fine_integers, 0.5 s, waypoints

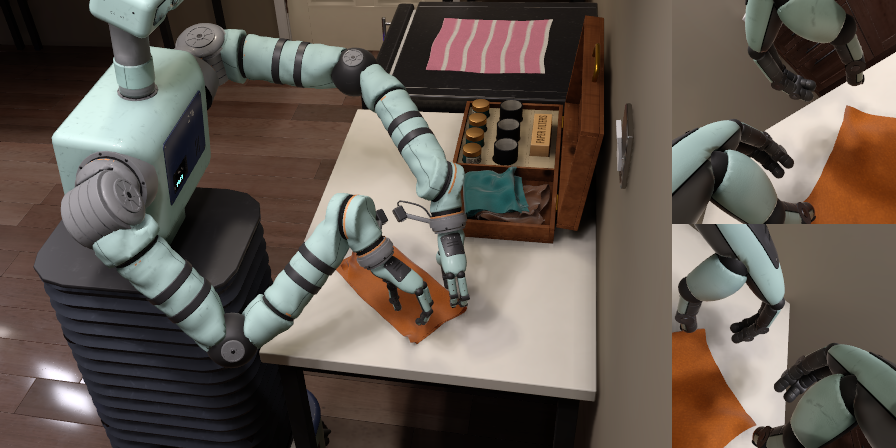R 519 -144 71, 0 0 -100, 91 -42 0, 36, tips 12 15 104, 18 63 105, 3 64 105. L 583 -75 54, 0 0 -100, -40 92 0, 35, tips 12 -15 104, 18 -63 105, 3 -64 105. Base. Camera 703 -1141 1087, -22 75 -62, 97 21 -10
51892,-14428,7110,26491,16853,41,3572,1223,1518,10434,1780,6334,10515,305,6365,10525,58343,-7520,5363,-6464,30736,-61,3534,1219,-1540,10400,1767,-6303,10490,308,-6365,10533,0,0,0

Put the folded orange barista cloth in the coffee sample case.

51904,-14416,7099,26484,16862,36,3600,1231,1491,10435,1778,6344,10514,306,6372,10521,58357,-7242,1479,-6472,30737,-63,3557,1227,-1514,10401,1764,-6311,10489,311,-6372,10530,2,-20,-1
